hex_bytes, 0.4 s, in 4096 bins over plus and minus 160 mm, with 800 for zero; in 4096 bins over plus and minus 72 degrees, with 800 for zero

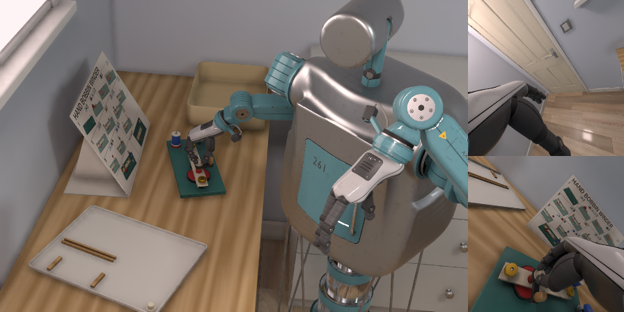R -50 1106 1650, -5 100 4, -99 -6 13, 6, tips 15 35 124, 23 55 125, 6 57 125. L 215 684 839, 0 100 0, 76 0 65, 96, tips 15 12 123, 21 -106 124, 4 -106 125. Base. Camera 1188, 3 55 83, 100 -5 0

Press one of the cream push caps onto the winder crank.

800800800800800800E357E773983981E89382880486781D800800800800800800000800800800800800800800800800800800800
